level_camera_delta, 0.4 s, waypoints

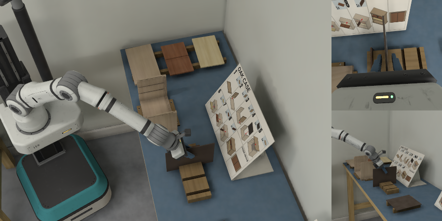R 41 1550 911, 56 82 12, 22 0 -98, 28. Base. Camera 1680, -3 81 59, 100 4 0

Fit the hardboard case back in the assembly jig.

R501502501500500500472 B500500500
